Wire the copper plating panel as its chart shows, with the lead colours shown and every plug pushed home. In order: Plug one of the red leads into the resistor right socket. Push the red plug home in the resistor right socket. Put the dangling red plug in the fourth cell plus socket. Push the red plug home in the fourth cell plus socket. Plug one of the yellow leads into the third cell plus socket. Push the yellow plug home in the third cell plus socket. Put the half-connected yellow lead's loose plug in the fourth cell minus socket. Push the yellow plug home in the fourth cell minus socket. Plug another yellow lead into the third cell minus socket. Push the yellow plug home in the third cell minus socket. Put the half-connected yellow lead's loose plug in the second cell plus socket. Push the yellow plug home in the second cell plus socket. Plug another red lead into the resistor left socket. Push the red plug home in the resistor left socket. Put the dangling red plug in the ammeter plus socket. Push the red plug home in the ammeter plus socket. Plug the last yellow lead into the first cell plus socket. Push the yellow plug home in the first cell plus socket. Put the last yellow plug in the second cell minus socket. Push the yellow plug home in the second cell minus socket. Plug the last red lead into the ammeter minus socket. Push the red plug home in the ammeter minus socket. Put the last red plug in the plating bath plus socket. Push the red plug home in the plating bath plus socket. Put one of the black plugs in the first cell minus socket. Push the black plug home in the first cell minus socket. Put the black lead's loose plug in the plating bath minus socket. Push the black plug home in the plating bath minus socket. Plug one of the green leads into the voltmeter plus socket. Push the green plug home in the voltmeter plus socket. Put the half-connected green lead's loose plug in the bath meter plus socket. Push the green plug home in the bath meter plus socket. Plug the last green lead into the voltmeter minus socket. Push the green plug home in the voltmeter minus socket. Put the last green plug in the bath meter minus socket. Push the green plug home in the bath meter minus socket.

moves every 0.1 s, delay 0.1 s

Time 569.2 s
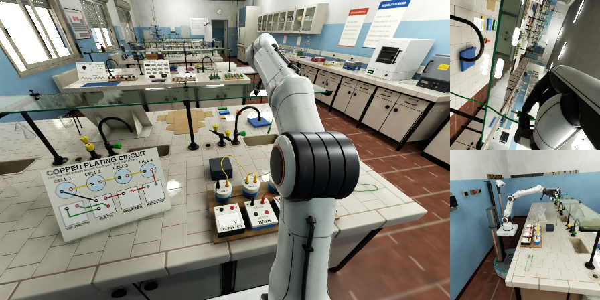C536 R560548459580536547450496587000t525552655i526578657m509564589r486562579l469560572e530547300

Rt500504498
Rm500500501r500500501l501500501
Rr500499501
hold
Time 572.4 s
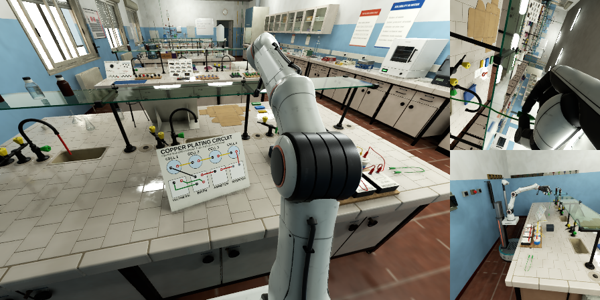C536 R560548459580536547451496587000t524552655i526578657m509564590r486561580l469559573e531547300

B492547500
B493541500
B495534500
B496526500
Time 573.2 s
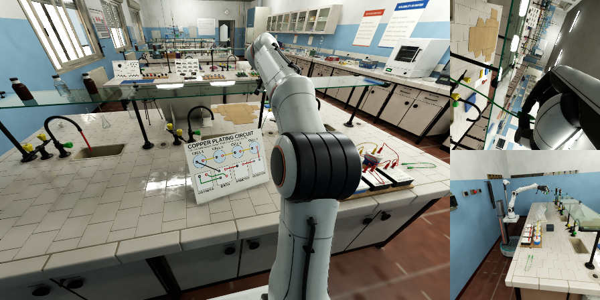C536 R560548459580536547451496587000t524552655i526578657m509564590r486561580l469559573e531547300

hold
hold
hold
hold
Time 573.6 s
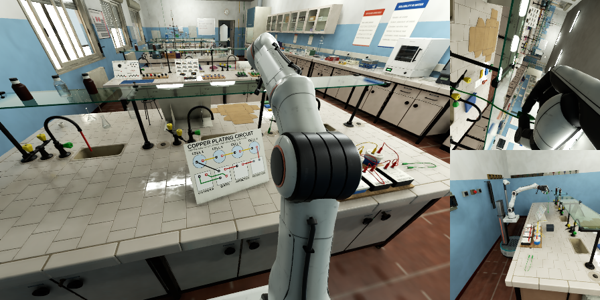C536 R560548459580536547451496587000t524552655i526578657m509564590r486561580l469559573e530547300

hold
hold
hold
hold
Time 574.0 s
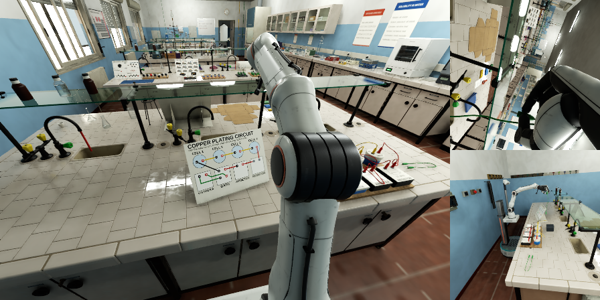C536 R560548459580536547451496587000t524552655i526578657m509564590r486561580l469559573e530547300

hold
hold
R511499484500505503500
R524498468500510505500
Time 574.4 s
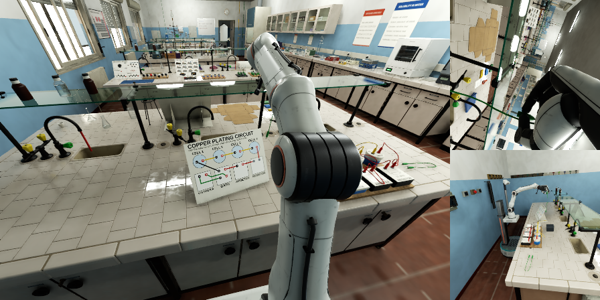C536 R562548456581538545453496588000t524552655i526578657m509564590r486561580l469559573e531546298

R535495453500514508500
R542496444500518510500t500505497
R547497438500520511500t500506497i501494497r500501499
R549497435499522511500t500507497m500500499
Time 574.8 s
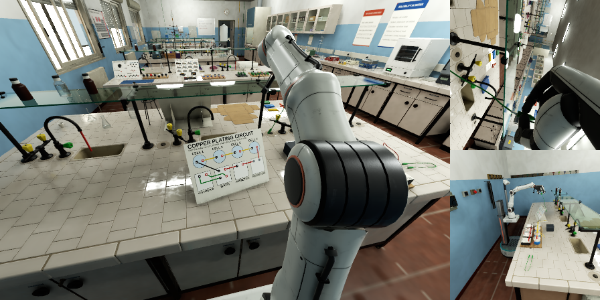C536 R580548433584548525476490597000t524552654i526578657m509564590r486561580l469559573e532542284

R551497432499523512500t500508496i501493496
R551497432499523512500t500509496i501492496
R551497432498523512500t501509496
R551497433498523512500
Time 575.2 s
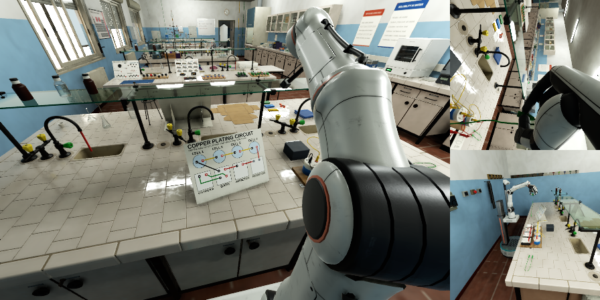C536 R602547403578563499510489599000t524552655i526578657m509564589r486561580l469559573e533541274

R551497433499523512500l500500499
R551499434499523511500
R550506435501525512500
R546515440504527513500
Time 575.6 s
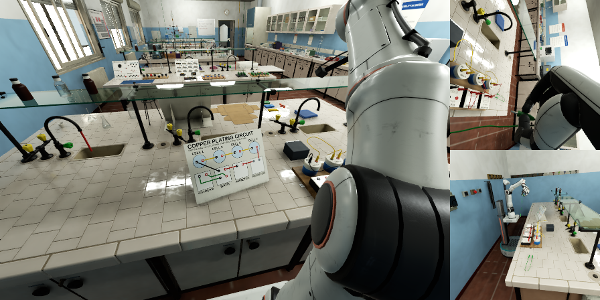C536 R624549373560576476544493589000t525552655i526578657m509564589r486561580l469559572e533541271

R538529452508529513500
R531542463512531512500
R526550470514531512500
R523553472514531511500
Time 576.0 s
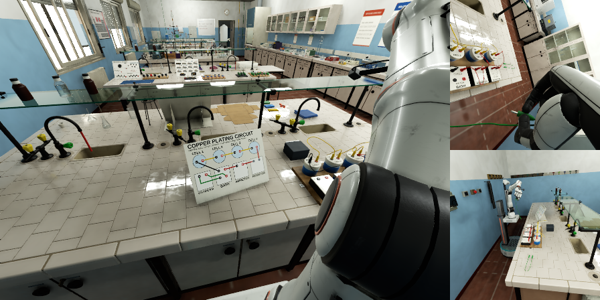C536 R638570354526593472583493555000t525553655i526578657m509564589r486561580l469559572e534541271

R522556474514530510500
R521561477513527510500
R516571487510521507500
R508579499506514504500
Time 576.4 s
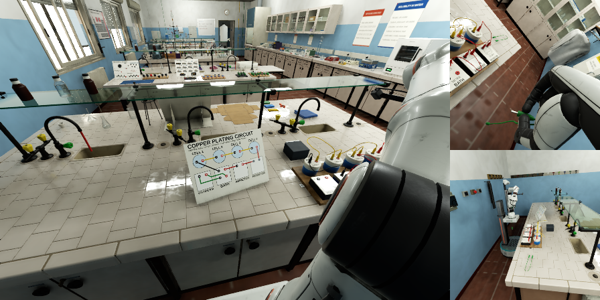C536 R644594347506598483597499523000t525553655i526578657m509564589r486561580l469559572e536541272

R501580510506512505500
R498574516508515508500
R499550517512523513500
R499526516516531518500
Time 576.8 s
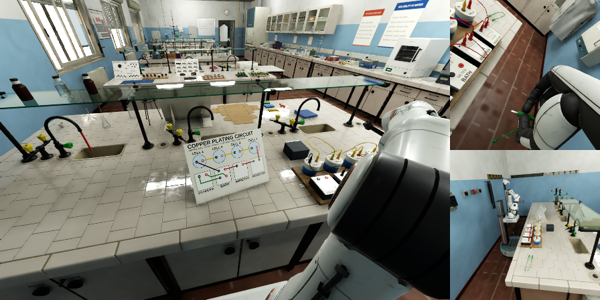C536 R643625354485599500599515492000t525553655i526578657m509564589r486561580l469559572e543542279

R499511515517535521500
R499508515515536522500
R498507515514536523500
R497507515512536523500
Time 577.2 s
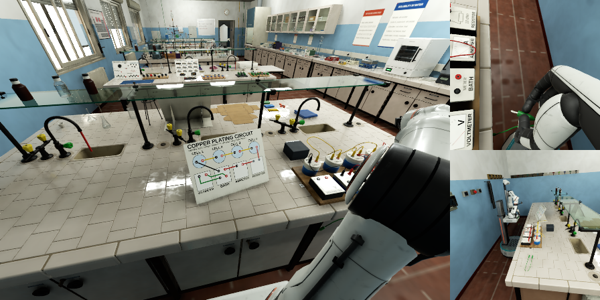C536 R641628361465588531576546455000t525553655i526578657m509564589r486561579l469559572e555546286

R496508515511537524500
R496508516509536525500
R495508516508535526500
R494508516507534527500
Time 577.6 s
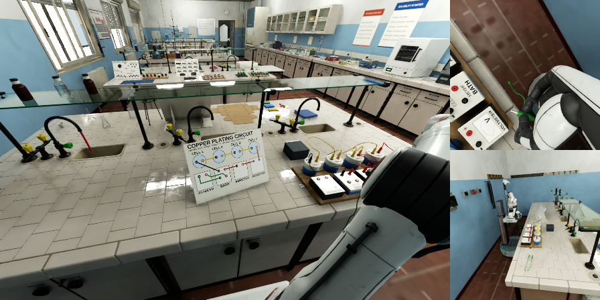C536 R640631370463568563521572434000t525553655i526578657m509564589r486561579l469559572e566551291

R494507516506534528500
R493507517505533529500
R493507518504532530500
R493507518504531531500
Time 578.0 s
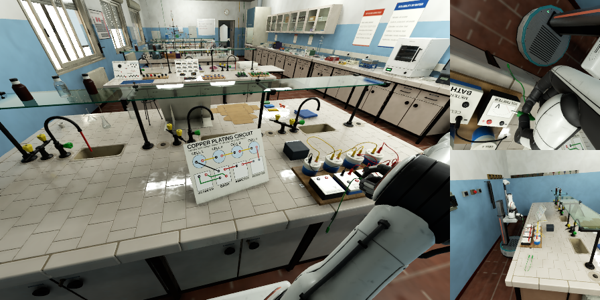C536 R638634379477551583456570444000t525553655i526578657m509564589r486561579l469559572e575556293

R492507518504529533500
R492506519503528534500
R493506520503526535500
R493505522504524535500
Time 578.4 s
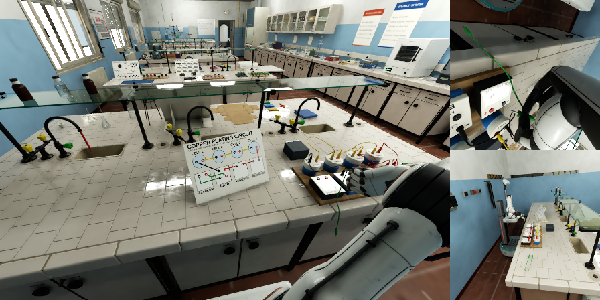C536 R635637389493541591407530480000t525553655i526578657m509564589r486561579l469559572e581561294

R491503531506523533500
R489501541508522528500
R488507545507519519500
R490515542506515509500
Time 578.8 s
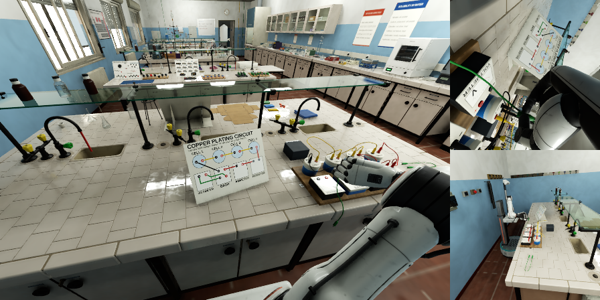C536 R632638405506535594400495508000t525553655i526578657m509564589r486561579l469559572e583564298

R493523529505509503500
R495527515503505501500t501509496i502490495
R497518504
R498505500
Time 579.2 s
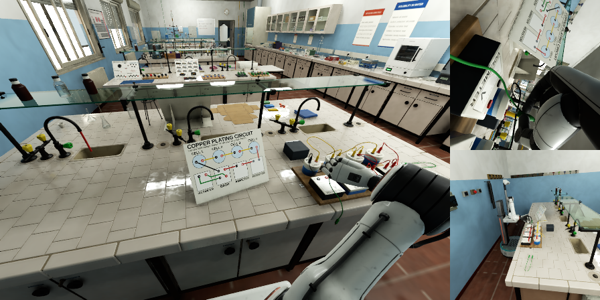C536 R631648413513532594402491517000t525552655i526578657m509564589r486561579l469559572e584567302

hold
R499499499500501499500t500507497i501493497
Rt500505498i501495498
Rm500500501l501500501
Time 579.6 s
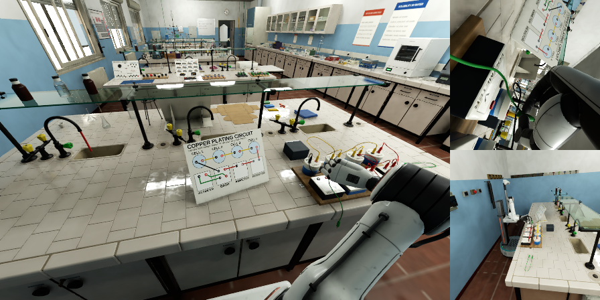C536 R631648413514531594402492518000t525552655i526578657m509564589r486561579l469559572e583567302

hold
hold
R499499500
R498499501
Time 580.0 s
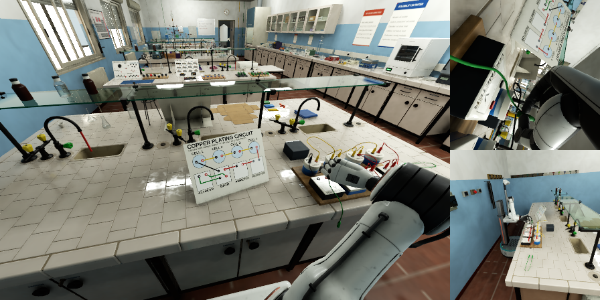C536 R631648413514531594402492518000t525552655i526578657m509564590r486561580l469559572e583567302

hold
hold
hold
hold
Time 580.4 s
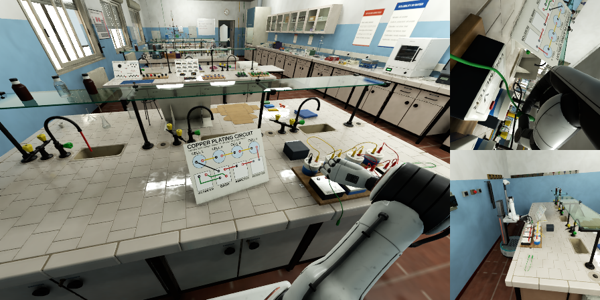C536 R630648414514531594402492518000t525552655i526578657m509564590r486561580l469559572e583567302

hold
hold
hold
hold
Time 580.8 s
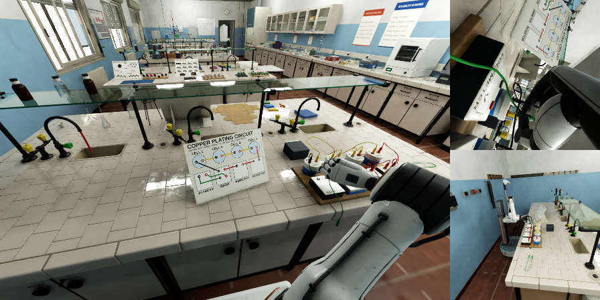C536 R630648414514531594402492518000t525552655i526578657m509564590r486561580l469559572e583567302

hold
hold
hold
hold
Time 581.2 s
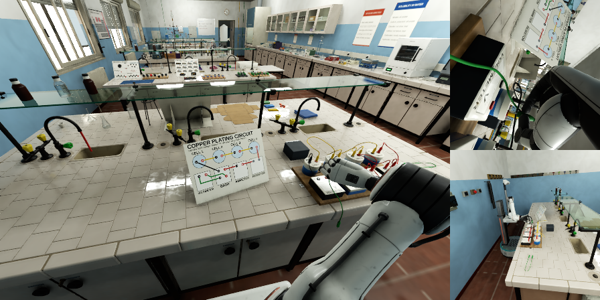C536 R630648414514531594402492518000t525552655i526578657m509564590r486561580l469559572e583567302

hold
hold
hold
hold
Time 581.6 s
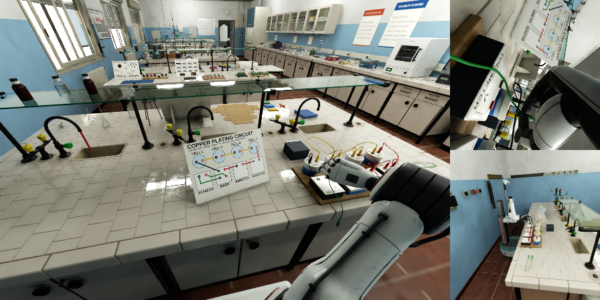C536 R630648414514531594402492518000t525552655i526578657m509564590r486561580l469559572e583567302

hold
hold
hold
hold
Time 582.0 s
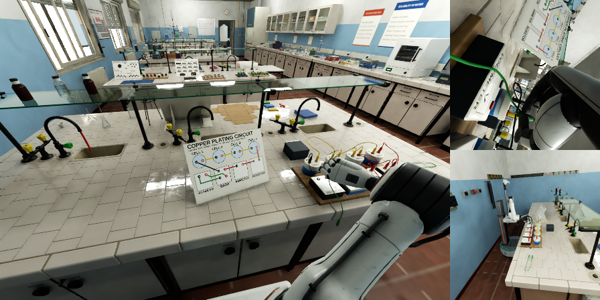C536 R630648414514531594402492518000t525552655i526578657m509564590r486561580l469559572e583567302

hold
hold
hold
R499500499
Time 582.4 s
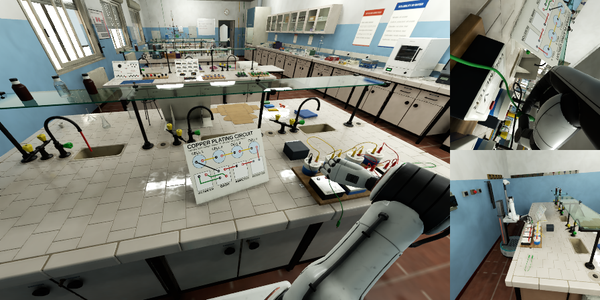C536 R630648414514531594402492518000t525552655i526578657m509564590r486561580l469559572e583567302

R500502498
R500504498500499499500
R500504498499499499500
R499504498
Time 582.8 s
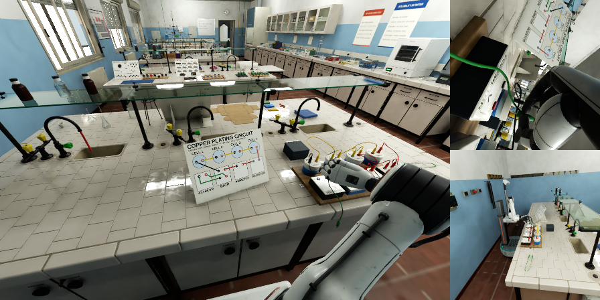C536 R631650413514532594402493517000t525552655i526578657m509564590r486561580l469559572e584567302

R499504498499500499500
R500505498
R500504498
R499504498499500499500
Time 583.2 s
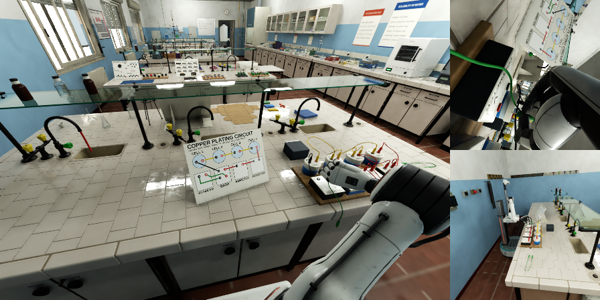C536 R631652412514532594402494517000t525552655i526578657m509564590r486561580l469559572e585568302

R499504499
R499504499
R500505499
R499505499
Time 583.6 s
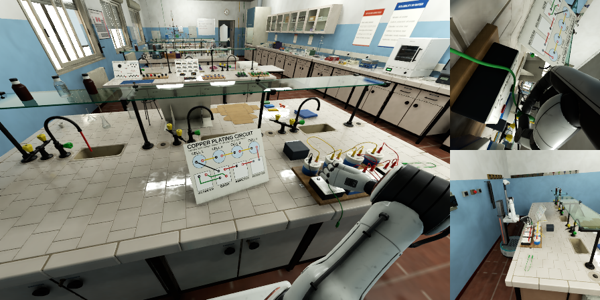C536 R631655412514533593402495517000t525552655i526578657m509564590r486561580l469559572e585569303

R499505499
R499505499
R499504500
R499502500
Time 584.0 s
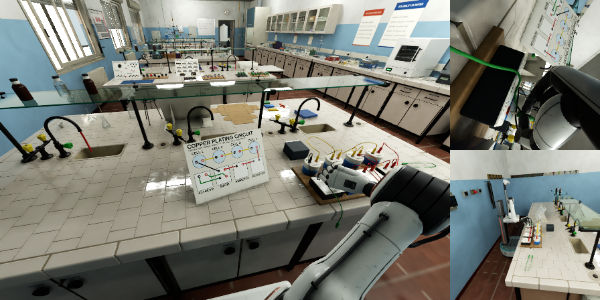C536 R631657412514533593402494517000t525552655i526578657m509564590r486561580l469559572e586570303

R499502499
R499502499
R499503499t501506497r500499500
R499503500t501507497i501493497
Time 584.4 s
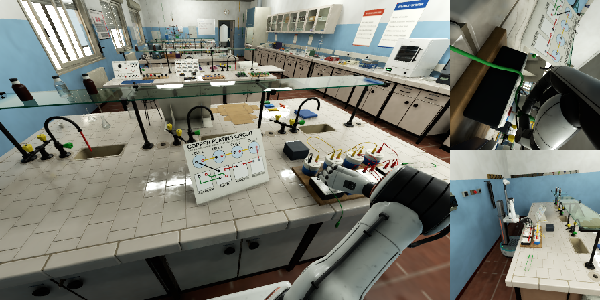C536 R631658412514533593402494517000t523552655i526578657m509564590r486561580l469559572e586570303

R499503500t502508497i501493496r499500500
R499498499t502509496i502491495
Rm500500499r500501499
hold
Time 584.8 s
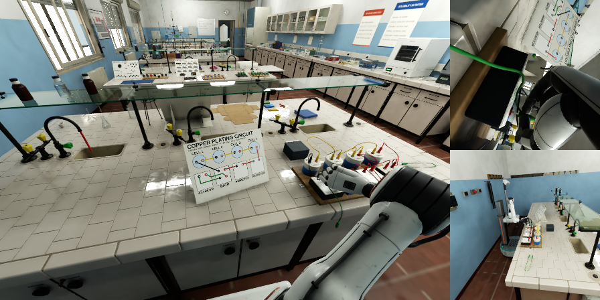C536 R631658412514533593402495517000t524552655i527578657m509564589r485561580l469559573e586570303

R499499500
hold
hold
Rt501506497i500494497l500500499
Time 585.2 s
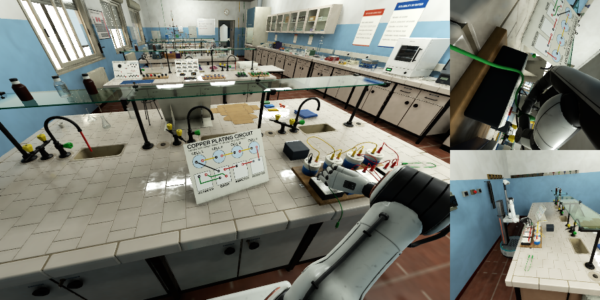C536 R631658412514533593402495517000t524552655i527578657m509564589r486562580l469559573e586570303

Rt501505498i500495497
Rm500500501l501500500
Rr499499501l501500501
hold
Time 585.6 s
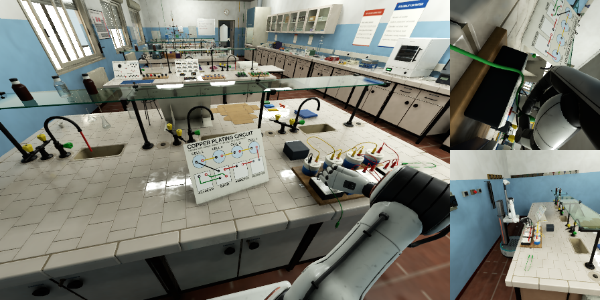C536 R631658412514533593402495517000t524552655i526578657m509564589r485561580l469559572e586570303

hold
R499497499
R499495499
hold
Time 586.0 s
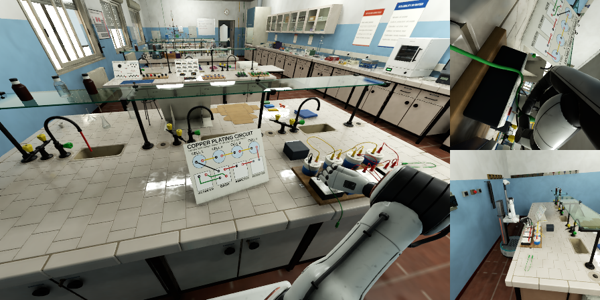C536 R631657412514533593402495517000t524552655i526578657m509564590r485561580l469559573e586570303

R499498500500499500500
hold
R499499499500500500500
R499499499
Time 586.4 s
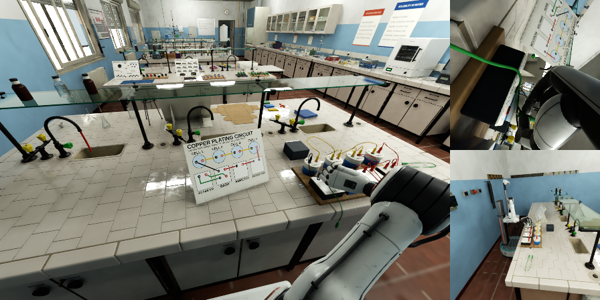C536 R631657412513533593401494516000t524552655i526578657m509564590r485561580l469559573e586570303

hold
hold
hold
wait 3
R500500499
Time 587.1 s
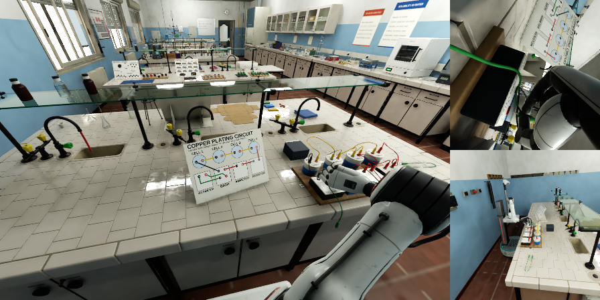C536 R631657412514533593401494516000t524552655i526578657m509564590r485561580l469559573e586570303

R500501499
R500502500
R499503500
R499503499
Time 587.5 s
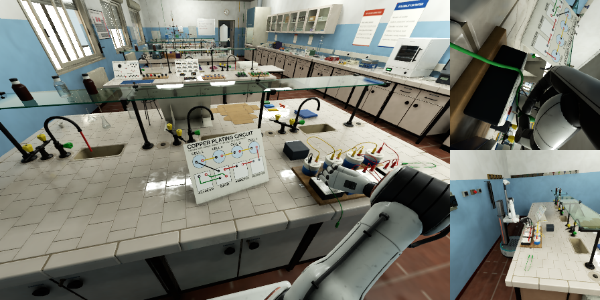C536 R631658412513533593401494516000t524552655i526578657m509564590r485561580l469559573e587570303

R499502499499501500500
R499503499t501506497
R499503500500500500500t501507497i501494497r500501499
R499499500500500500500t502508496i502492496
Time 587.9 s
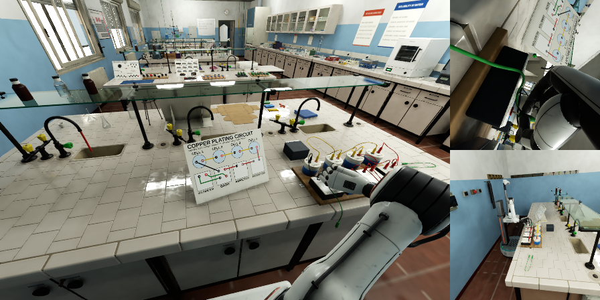C536 R631659412514534593402494517000t523552655i526578657m509564590r485561580l469559573e587571304

R499498499t502509496
hold
Rm500500499
hold
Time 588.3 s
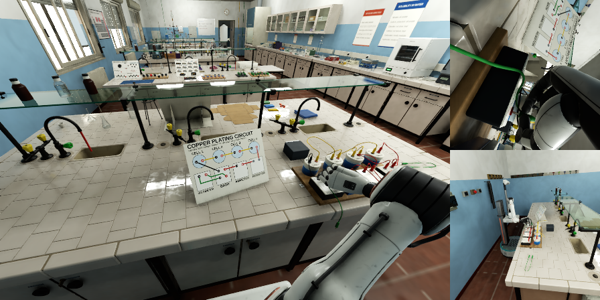C536 R631658412514534593402495517000t523552655i527578657m509564589r485561580l469559573e586570303

hold
Rt502507497i501494497r500500499l500500499
Rt501505498i500495498
R499500500m500500501l501500500
R499501500i500495497
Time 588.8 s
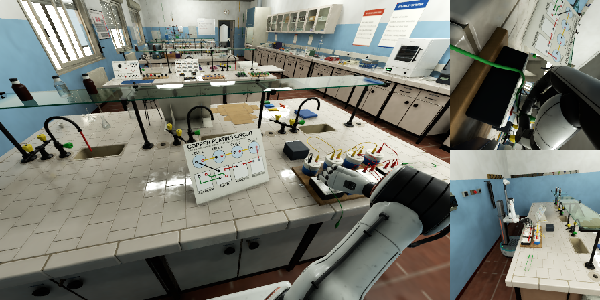C536 R631658412514534593402494517000t523552655i526578658m509564589r486561579l468559572e586570303

R499502499r500500501
R499503499t502506497i501494497
R499504499t502507497i501493497
Rt502508496i501492496r500500499
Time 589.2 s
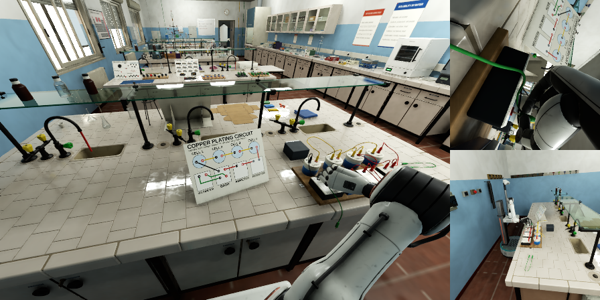C536 R631659412514534593402494517000t523552655i526578658m509564590r486561580l469559572e587571304

Ri502491495
Rt503510496
Rt502511495i502490494m500500499
hold
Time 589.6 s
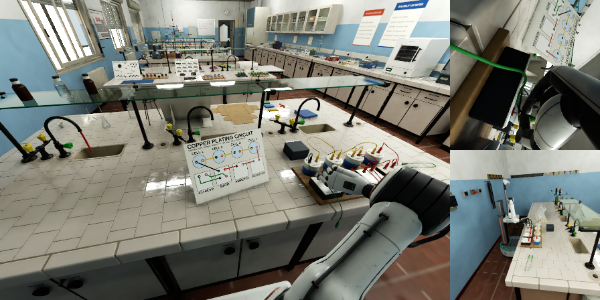C536 R631659412514534593402494517000t523553655i526578658m509564590r486561580l469559572e587571304

R499500500
R499497500t503510495
R498496500
Rt502508497i502492496
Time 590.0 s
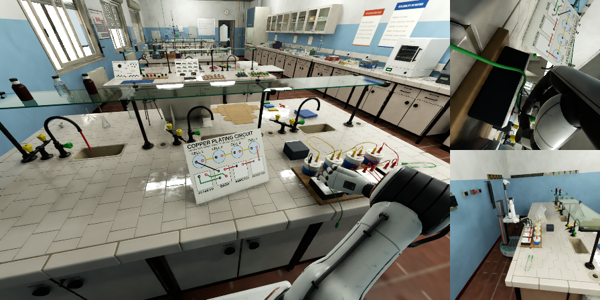C536 R631658412514534593402494517000t524552655i526578657m509564589r486561580l469559572e586570303

Rt501505497i501495497
R500499499m500500501
hold
Rt501506498
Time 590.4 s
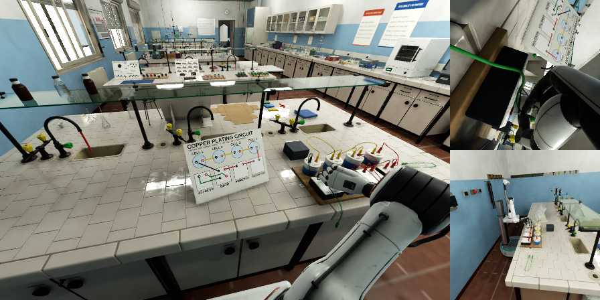C536 R631658412514534593402494517000t523552655i526578657m509564589r486561580l469559572e586570303

hold
hold
hold
hold
hold
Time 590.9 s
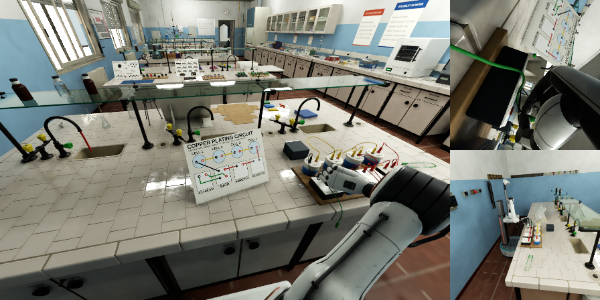C536 R631658412514534593402494517000t523552655i526578657m509564589r486561580l469559572e586570303

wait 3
R499499500
R498499502
R497499503501499500500
R498500502
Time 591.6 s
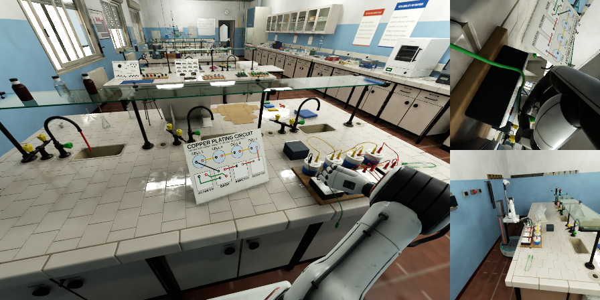C536 R631658413513533593401494516000t523552655i526578657m509564589r486561580l469559572e586571304

R499502500
R499503499
R499502499
R499503499i501494497m500500501r500500501l501500501
